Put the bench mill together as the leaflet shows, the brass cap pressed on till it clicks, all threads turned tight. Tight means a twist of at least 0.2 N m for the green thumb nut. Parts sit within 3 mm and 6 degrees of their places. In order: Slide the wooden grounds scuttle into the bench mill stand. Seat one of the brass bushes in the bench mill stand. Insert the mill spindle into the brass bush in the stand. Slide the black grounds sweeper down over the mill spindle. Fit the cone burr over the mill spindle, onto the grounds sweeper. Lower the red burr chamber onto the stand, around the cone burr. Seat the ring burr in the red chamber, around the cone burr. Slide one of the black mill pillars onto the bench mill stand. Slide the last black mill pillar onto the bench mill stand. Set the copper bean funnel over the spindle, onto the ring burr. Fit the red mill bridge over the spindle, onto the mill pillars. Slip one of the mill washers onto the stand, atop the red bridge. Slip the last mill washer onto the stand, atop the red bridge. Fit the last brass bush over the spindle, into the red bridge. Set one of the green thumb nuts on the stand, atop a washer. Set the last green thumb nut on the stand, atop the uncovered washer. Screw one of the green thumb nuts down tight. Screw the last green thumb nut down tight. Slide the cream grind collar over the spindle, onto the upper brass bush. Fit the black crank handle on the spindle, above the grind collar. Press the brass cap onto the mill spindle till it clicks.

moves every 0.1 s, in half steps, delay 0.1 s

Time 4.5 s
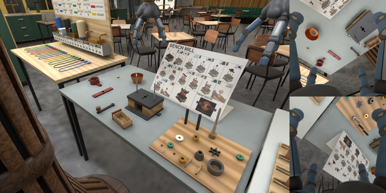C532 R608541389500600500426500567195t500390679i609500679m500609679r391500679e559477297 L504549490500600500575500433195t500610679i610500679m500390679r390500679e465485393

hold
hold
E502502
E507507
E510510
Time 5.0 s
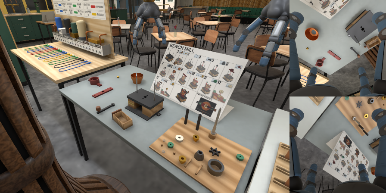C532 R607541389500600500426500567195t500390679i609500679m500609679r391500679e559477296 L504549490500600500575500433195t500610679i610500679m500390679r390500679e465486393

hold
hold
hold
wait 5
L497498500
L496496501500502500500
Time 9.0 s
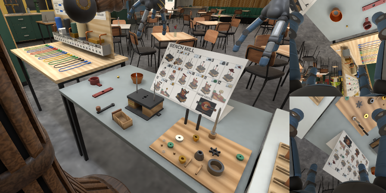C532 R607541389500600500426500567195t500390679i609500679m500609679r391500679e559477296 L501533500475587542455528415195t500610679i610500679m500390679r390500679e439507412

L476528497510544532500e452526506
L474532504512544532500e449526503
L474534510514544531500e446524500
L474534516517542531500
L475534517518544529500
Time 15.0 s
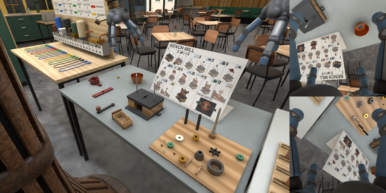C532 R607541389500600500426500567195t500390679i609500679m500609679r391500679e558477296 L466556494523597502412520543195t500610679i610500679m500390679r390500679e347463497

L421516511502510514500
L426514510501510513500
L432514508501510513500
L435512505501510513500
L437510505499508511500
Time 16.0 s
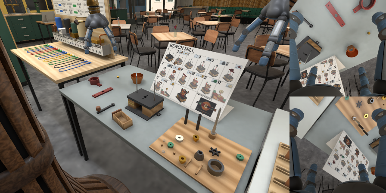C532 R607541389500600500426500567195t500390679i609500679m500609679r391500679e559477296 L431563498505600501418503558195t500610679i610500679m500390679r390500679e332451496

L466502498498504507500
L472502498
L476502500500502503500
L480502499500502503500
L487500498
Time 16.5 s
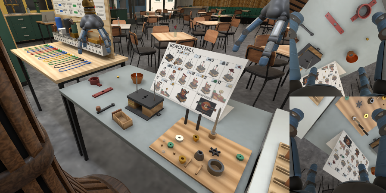C532 R607541389500600500426500567195t500390679i609500679m500609679r391500679e559477296 L424563498501600500420501560195t500610679i610500679m500390679r390500679e329448495

L493500498
L496498498
hold
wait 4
L497498497
hold
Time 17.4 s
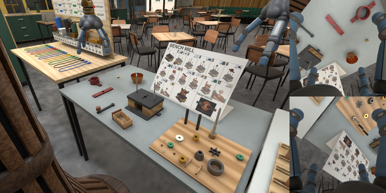C532 R607541389500600500426500567195t500390679i609500679m500609679r391500679e559477296 L423563498501600500420500560195t500610679i610500679m500390679r390500679e328448495

hold
hold
R478508493
R454518488500502500500
R430528482500504500500
R416534478500504500500
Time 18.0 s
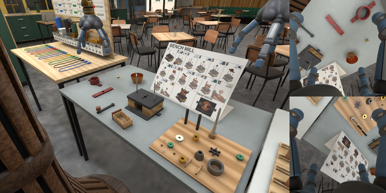C532 R601544388500600500426500568195t500390679i609500679m500609679r391500679e553482293 L423563498500600500420500560195t500610679i610500679m500390679r390500679e328447495

R408538478500504500500
R408540478500504500500
R408542478499504501500
R409540477499504501500
R411538478499504501500e468508467
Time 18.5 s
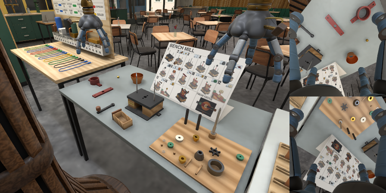C532 R576555382501600500429500571195t500390679i609500679m500609679r391500679e536493283 L423563498501600500420500560195t500610679i610500679m500390679r390500679e328448495

R415536480500504503500e491488463
R429532481500504503500e505480469
R446524484e513478478
R472512490e513484491
R493502495
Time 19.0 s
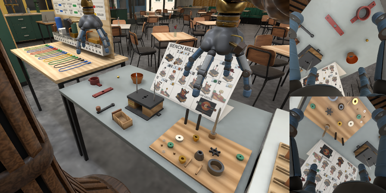C532 R557563378501600500431500573195t500390679i609500679m500609679r391500679e535489275 L423563498501600500420500560195t500610679i610500679m500390679r390500679e328448495

hold
hold
hold
hold
R499500496
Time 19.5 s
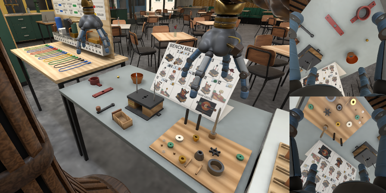C532 R557563378500600500431500573195t500390679i609500679m500609679r391500679e535489275 L423563498501600500420500560195t500610679i610500679m500390679r390500679e328448495

R497500494
R499498496
hold
hold
hold
hold
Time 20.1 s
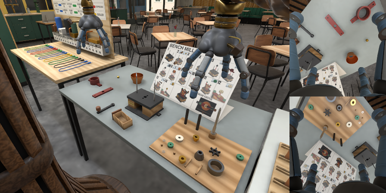C532 R557563377500600500431500573195t500390679i609500679m500609679r391500679e535489275 L423563498501600500420500560195t500610679i610500679m500390679r390500679e328448495

hold
Re503506503 Le508496509
hold
Re505512503 Le503506506
Re505516503 L497496497e500510503
Re507520502 Le498510504
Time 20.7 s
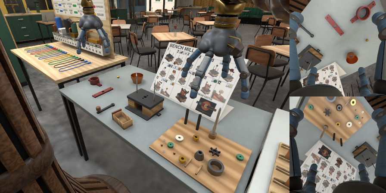C532 R557563377500600500431500573195t500390679i609500679m500609679r391500679e536491275 L423563497500600500420500560195t500610679i610500679m500390679r390500679e328448496

R500496497e507518502 Le500508506
Re508522503 Le501512504
Re508524503 L500498497e501514504
Re510526505 Le500516506
R499498499e510528505 Le500514506
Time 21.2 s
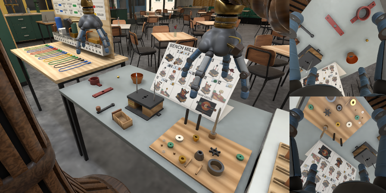C532 R557563377500600500431500573195t500390679i609500679m500609679r391500679e538497274 L423563497501600500420500560195t500610679i610500679m500390679r390500679e327451497

Re510530505 Le500516506
Re512530505 Le500516506
Re514532506 L499498499e500516506
Re514534506 Le498516504
Re515534508 L500498497499500501500e500518506
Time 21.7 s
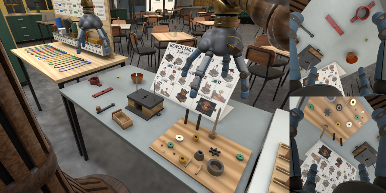C532 R557563377500600500431500573195t500390679i609500679m500609679r391500679e540506275 L423563497501600500420500560195t500610679i610500679m500390679r390500679e325455498

Re515534508 L499498499e500518506
Re515534508 Le498518504
Re515534511 Le498518504
Re515534511 Le498516504
Re515532511 Le498516504
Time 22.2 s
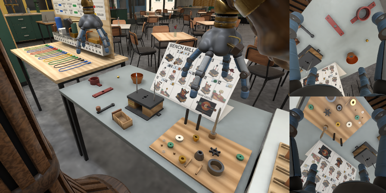C532 R557563377500600500431500573195t500390679i609500679m500609679r391500679e543515276 L423563497500600500420500560195t500610679i610500679m500390679r390500679e324459498

Re515530511 Le500516503
Re516530509 Le500516503
Re518530511 Le500516503
Re519530512 Le500516503
Re518530514 Le499516501
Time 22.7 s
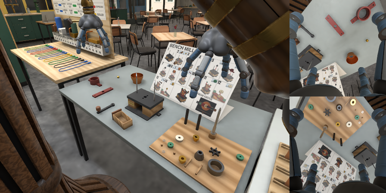C532 R557563377500600500431500573195t500390679i609500679m500609679r391500679e547524278 L423563498500600500420500560195t500610679i610500679m500390679r390500679e322463499

Re518530514 Le499518501
Re518530514 L499500499e500516503
Re520528514 Le501516501
Re523524511 Le500516500
Re528516510 Le500516500
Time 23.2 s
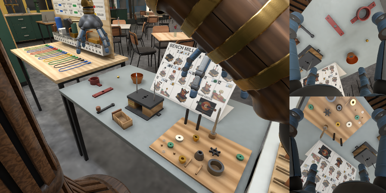C532 R557563377500600500431500573195t500390679i609500679m500609679r391500679e552531280 L423563498500600500420500560195t500610679i610500679m500390679r390500679e321468498

Re527508506 Le500516500
Re522504504 Le501514501
Re520502504 L499500499e501512501
R499502499e517502504 Le501510501
Re514502504 Le501510501
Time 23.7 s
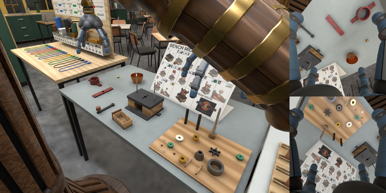C532 R557563377500600500431500573195t500390679i609500679m500609679r391500679e558533281 L423563497500600500420500560195t500610679i610500679m500390679r390500679e321471498

Re511504503 Le501508501
hold
Re508502503 Le504506502
hold
hold
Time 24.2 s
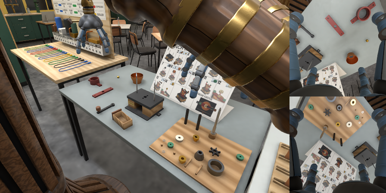C532 R557563377500600500431500573195t500390679i609500679m500609679r391500679e560534281 L423563497500600500420500560195t500610679i610500679m500390679r390500679e320472498

hold
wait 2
Lt500501499i498500500m500488494r502500500
Lt500497501i484500505m500487494r516500505
Lt500496501i484500505m500486493r516500505
L499500499t500495501i484500504m500487493r516500504
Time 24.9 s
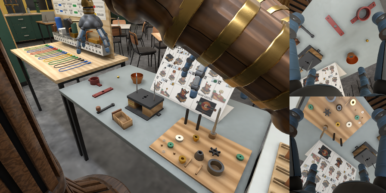C532 R557563377500600500431500573195t500390679i609500679m500609679r391500679e560533281 L423563498500600500420500560195t500609679i602500681m500380674r398500681e320472498

Li483500503m500489493r517500503
Lt500497500i483500502m500490493r517500502
Lt500496500i483500502m500491493r517500502
Lt500495501i485500501m500491493r515500501
Lt500494501i488500500m500494495r512500500
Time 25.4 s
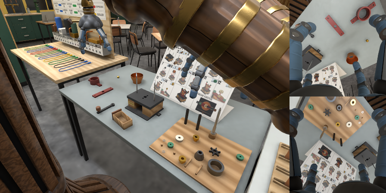C532 R557563377500600500431500573195t500390679i609500679m500609679r391500679e560533281 L423563498500600500420500560195t500602680i577500686m500365664r423500686e320472498

Lt500494500i492500499r508500499
Lt500494500i494500499r506500499
Lt500494500i495500499r505500499
L500502494t500493500i495500499r505500499
L510512478499502499500t500493499i495500498r505500498
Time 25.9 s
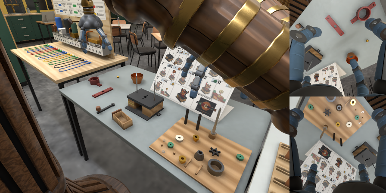C532 R557563377500600500431500573195t500390679i609500679m500609679r391500679e560533281 L423563498500600500420500560195t500592680i565500685m500361661r435500685e321472498

L524524457497504497500t500493499i496500498r504500498
L533536438496506496500t500493499i496500498r504500498
L540546424496506496500t500493499i495500498r505500498
L543550419495506494500i495500498r505500498e550550525
L544550417495506494500t500498500i495500498r505500498e554556524
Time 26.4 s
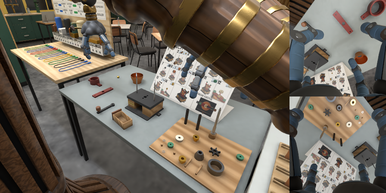C532 R557563377500600500431500573195t500390679i609500679m500609679r391500679e560533281 L431573483503600496423505563195t500581679i558500682m500361661r442500682e330484503

L544548417495506494500i496500497r504500497e557562522
L544548417495508494500i497500498r503500498
L544550417493508493500
L544550417493506493500
L543550419495506494500
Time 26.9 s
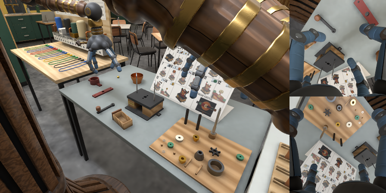C532 R557563377500600500431500573195t500390679i609500679m500609679r391500679e560533281 L444587460508599491427512568195t500580679i552500679m500361661r448500679e346502507

L543550419495506494500
L543550419496506493500
L541548417496508493500
L541548417493508493500
L544550420493506493500
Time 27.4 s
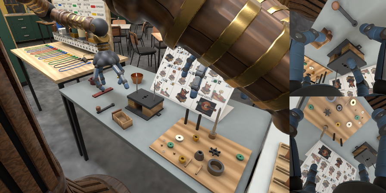C532 R557563377500600500431500573195t500390679i609500679m500609679r391500679e560533281 L457601438512598485433519572195t500580679i552500679m500361661r448500679e364522506

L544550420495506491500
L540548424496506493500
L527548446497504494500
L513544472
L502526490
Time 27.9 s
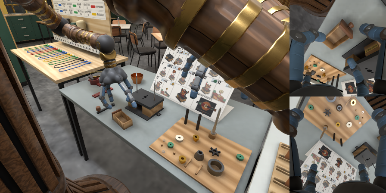C532 R557563377500600500431500573195t500390679i609500679m500609679r391500679e560533281 L467615419516597481437525574195t500580679i552500679m500361661r448500679e377537499

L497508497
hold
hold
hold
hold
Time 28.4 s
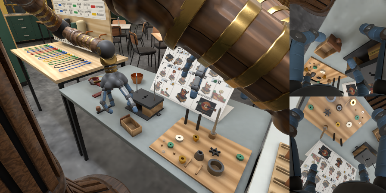C532 R557563377500600500431500573195t500390679i609500679m500609679r391500679e560534281 L467617419517597481437525574195t500580679i552500679m500361661r448500679e377538499

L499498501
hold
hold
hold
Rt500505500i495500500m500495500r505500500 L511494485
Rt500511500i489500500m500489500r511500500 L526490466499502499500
